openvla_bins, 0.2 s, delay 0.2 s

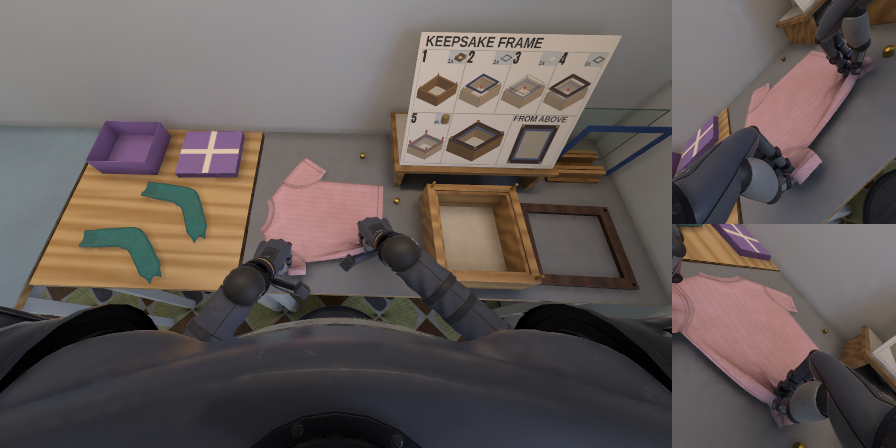R 80 55 732, 0 44 90, -28 -86 42, 0, tips 15 36 126, 21 50 126, 3 51 126, -12 47 122, -28 49 109. L -131 107 704, 0 43 90, -20 88 -42, 0, tips 13 -36 124, 21 -47 125, 3 -46 124, -13 -47 122, -27 -49 109. Base. Head 0 66. Camera 1498, 0 -41 -91

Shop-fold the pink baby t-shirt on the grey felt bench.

128 126 126 119 128 128 0 128 128 128 128 128 128 128 128 128 128 128 128 128 128 128 129 119 123 122 127 128 0 128 128 128 128 128 128 128 129 128 128 128 128 128 128 128 128 128 128 128 128
